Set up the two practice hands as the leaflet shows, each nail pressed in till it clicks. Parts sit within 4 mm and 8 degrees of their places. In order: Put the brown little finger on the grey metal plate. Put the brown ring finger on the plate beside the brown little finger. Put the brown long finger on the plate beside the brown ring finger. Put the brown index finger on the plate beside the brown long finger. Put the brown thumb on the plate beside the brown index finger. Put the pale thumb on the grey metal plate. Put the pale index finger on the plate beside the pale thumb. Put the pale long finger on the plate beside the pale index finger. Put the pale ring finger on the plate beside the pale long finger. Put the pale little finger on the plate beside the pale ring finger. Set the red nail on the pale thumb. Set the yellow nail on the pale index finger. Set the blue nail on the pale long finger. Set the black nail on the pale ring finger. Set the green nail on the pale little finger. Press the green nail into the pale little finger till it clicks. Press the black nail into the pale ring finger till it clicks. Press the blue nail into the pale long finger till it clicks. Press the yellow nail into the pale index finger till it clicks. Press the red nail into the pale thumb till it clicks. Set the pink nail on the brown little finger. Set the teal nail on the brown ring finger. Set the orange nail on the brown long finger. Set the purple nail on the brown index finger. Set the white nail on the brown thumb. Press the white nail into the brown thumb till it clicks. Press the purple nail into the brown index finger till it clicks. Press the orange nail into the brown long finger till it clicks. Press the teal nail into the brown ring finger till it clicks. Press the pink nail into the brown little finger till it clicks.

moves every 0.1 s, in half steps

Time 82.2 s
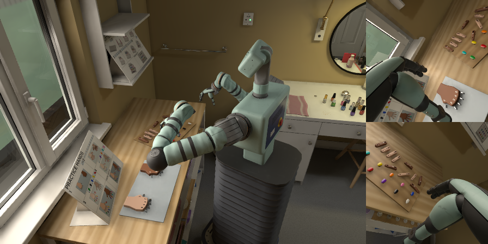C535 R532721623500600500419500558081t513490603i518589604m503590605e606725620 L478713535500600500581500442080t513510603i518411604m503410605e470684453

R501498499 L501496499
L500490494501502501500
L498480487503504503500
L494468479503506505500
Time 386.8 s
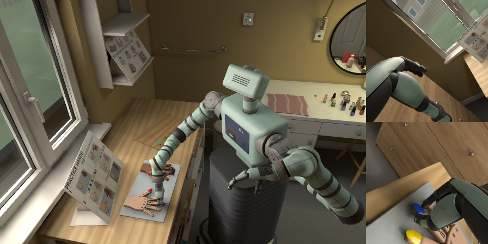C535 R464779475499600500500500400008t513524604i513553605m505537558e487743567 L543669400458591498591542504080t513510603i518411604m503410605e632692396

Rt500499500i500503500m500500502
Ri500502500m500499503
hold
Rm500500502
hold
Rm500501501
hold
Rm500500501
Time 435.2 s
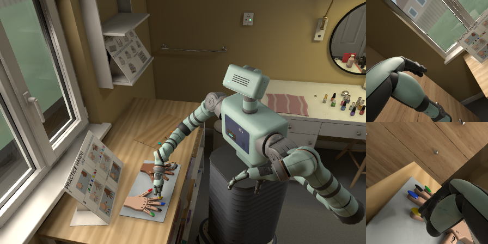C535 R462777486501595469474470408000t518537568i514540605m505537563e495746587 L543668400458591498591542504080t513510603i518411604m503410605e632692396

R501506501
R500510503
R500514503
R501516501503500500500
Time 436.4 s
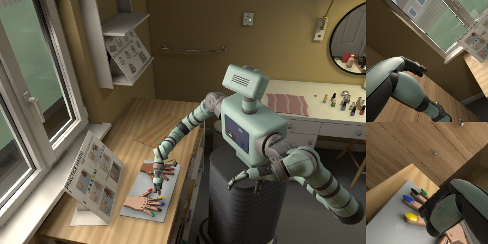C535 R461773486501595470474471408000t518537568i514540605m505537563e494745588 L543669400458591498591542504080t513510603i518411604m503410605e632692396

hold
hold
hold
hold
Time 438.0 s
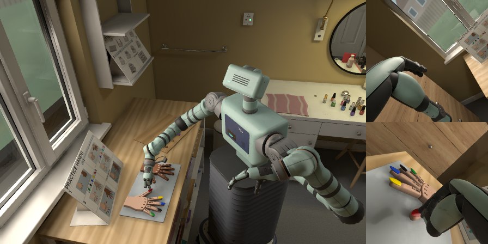C535 R447777498501595469474471408000t518537568i514540605m505537563e492741593 L543668400458591498591542504080t513510603i518411604m503410605e632692396

R501506501
R501506501
R501510501
R500512503
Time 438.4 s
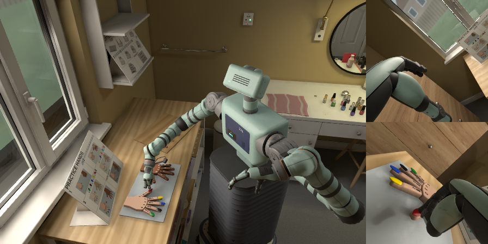C535 R447778498501595469474470408000t518537568i514540605m505537563e492741593 L543668400458591498591542504080t513510603i518411604m503410605e632692396

R500516503
R501518501
hold
hold
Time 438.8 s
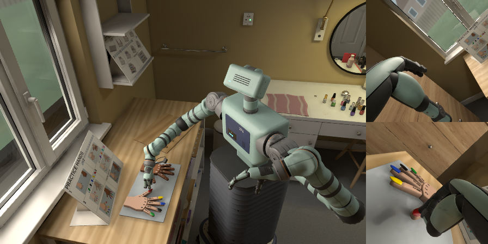C535 R447778498501595468474470408000t518537568i514540605m505537563e492741593 L544668400458591498591542504080t513510603i518411604m503410605e632692396

hold
hold
R501494501
R501474501
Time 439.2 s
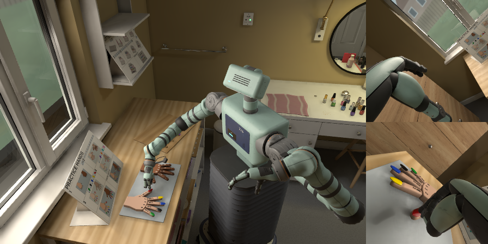C535 R447777498501595469474471408000t518537568i514540605m505537563e492741593 L543669400458591498591542504080t513510603i518411604m503410605e632692396

R500466500
R502472504
R503482503
hold
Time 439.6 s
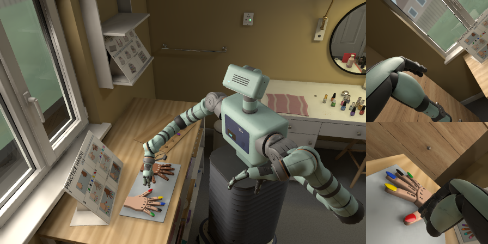C535 R447772498501595469474471408000t518537568i514540605m505537563e490739594 L543668400458591498591542504080t513510603i518411604m503410605e632692396

hold
hold
hold
hold
Rt499500506i499507502m500500503
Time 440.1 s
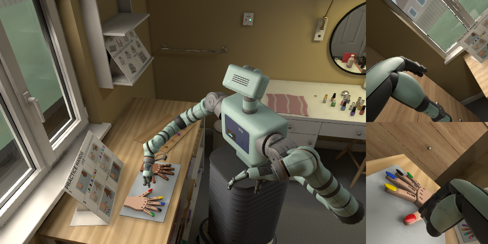C535 R447772498501595469474471408000t518537568i514540605m505537563e490739594 L543668400458591498591542504080t513510603i518411604m503410605e632692396

Rt498493525i499523504m499504519
Rt496473535i501534502m498523536
Rt496457528i503538498m499543536
Rt497461513i502526497m501543522
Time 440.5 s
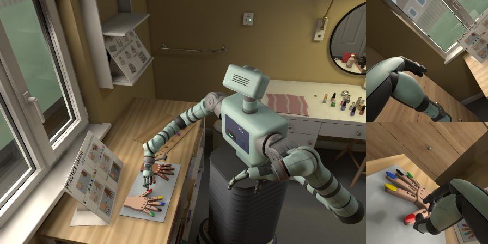C535 R447772498501595469474471408037t514515603i515571608m504556599e490739594 L543668400458591498591542504080t513510603i518411604m503410605e632692396

Rt499475501i502518496m500527508
Ri502509498m500516501
hold
hold
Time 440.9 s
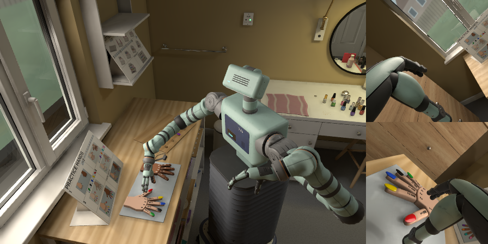C535 R447772498501595469474471408081t513490603i517588605m504588606e490739594 L543668400458591498591542504080t513510603i518411604m503410605e632692396

hold
R505496515t500507501i500497500m500498499
R508494531500502500500t500512501i500492500m500492499
R511492547503504500500t500515501i500490500m500489500
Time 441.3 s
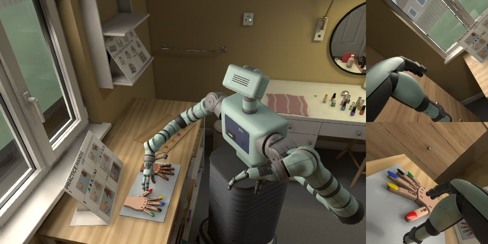C535 R448772501501595470473471408075t513496604i517583606m504586605e491738597 L543669400458591498591542504080t513510603i518411604m503410605e632692396

R518490561504504501500t499512500i500492499m500488500
R522490578504504501500t499512500i500491499m499488500e531482565
R524490591504504498500t500513500i500488500m499488500e539476574
R526490598504504498500t500507500i500488500m500488500
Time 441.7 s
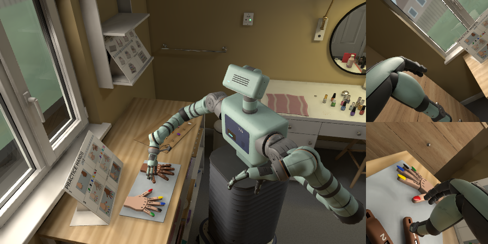C535 R452770518499596473470474408046t512512605i517570605m503570605e498734612 L543669400458591498591542504080t513510603i518411604m503410605e632692396

R525490599506506500500t500505500i500495500m500493500
R526490600506506500500t500503500i500495500m500495500
R527490599506506500500t500501500i500499500m500499500
R527492599507506498500t500503500i500496500m500499500e556448560
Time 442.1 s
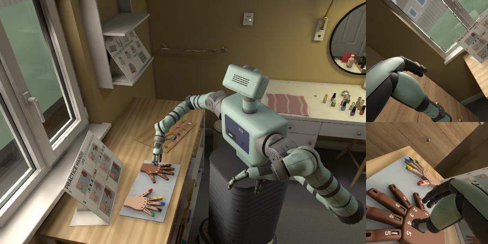C535 R458768540498597477466478409033t513517605i517562605m503563605e509722629 L543668400458591498591542504080t513510603i518411604m503410605e632692396

R526494600507506498500t500501500i500499500
R526494600506506500500t500504500i500497500m500498500
R525494599506506500500t500501500i501500500
R525496602506506500500t500499500
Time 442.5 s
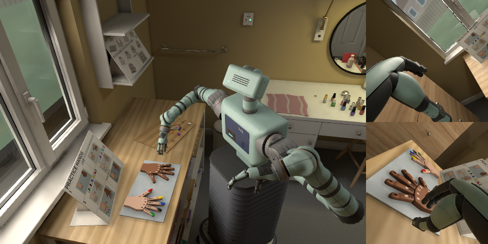C535 R463767562497598481461482410029t513519605i517560605m503561605e523712640 L543668400458591498591542504080t513510603i518411604m503410605e632692396

R525496602507506498500t500499500i500501500
R526498600507506498500
R526498600506506500500
R525498602506506500500
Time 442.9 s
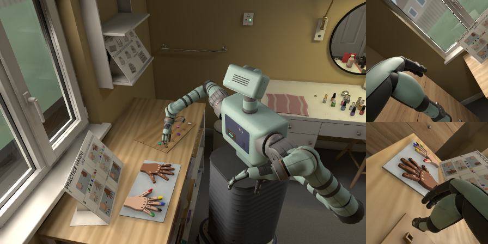C535 R469767584497599485457486411030t513518605i518561605m503561605e540707644 L543668400458591498591542504080t513510603i518411604m503410605e632692396

R525500602507506498500
R526502603507506498500
R525502602507506498500
R525502602507508498500
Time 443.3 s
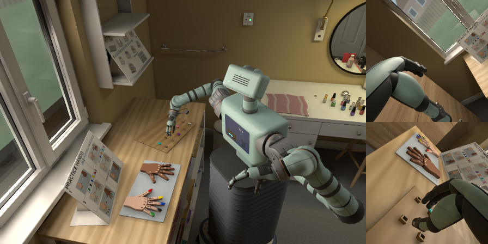C535 R475767607497599490453490412030t513518605i517561605m503561605e552705644 L543668400458591498591542504080t513510603i518411604m503410605e632692396

R525502602506508500500
R525504599506506500500e532516491
R524504596507506498500e525522490
R522504584505506497500e514514493
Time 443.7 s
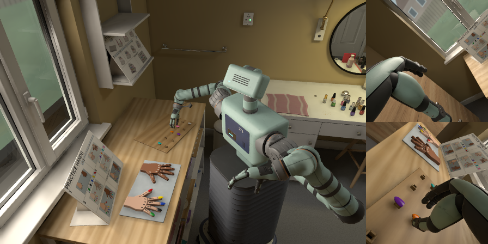C535 R480768629497600494449494414030t513518605i517561605m503561605e559707643 L543668400458591498591542504080t513510603i518411604m503410605e632692396

R517504568504504498500e509518492
R512504550503504500500e505516494
R509502535503504500500e503508497
R505500518
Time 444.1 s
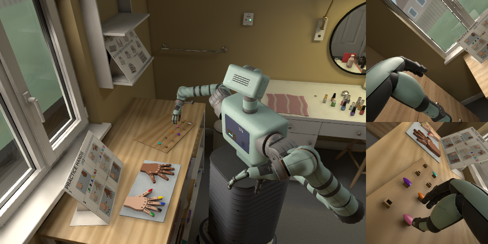C535 R483769640498600496447495416030t513518605i517561605m503561605e560710642 L543668400458591498591542504080t513510603i518411604m503410605e632692396

hold
hold
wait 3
R499498499
hold
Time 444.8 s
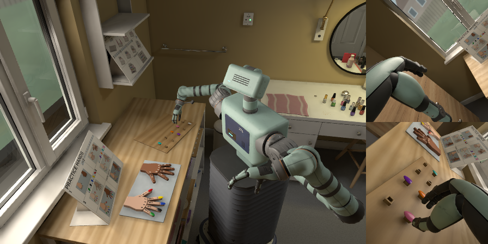C535 R483769641498600497446496416030t513518605i517561605m503561605e560710642 L543668400458591498591542504080t513510603i518411604m503410605e632692396

hold
R501508499501500499500t500501500i500498500m500499500
R500520497501498499500t500505499
R499530499t500501500m500499500
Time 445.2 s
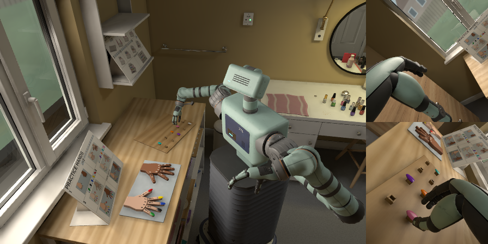C535 R483773641499600497447497415026t513520604i517559605m503560605e560711641 L543668400458591498591542504080t513510603i518411604m503410605e632692396

R500534500
R500528500
R501520499
R501510499
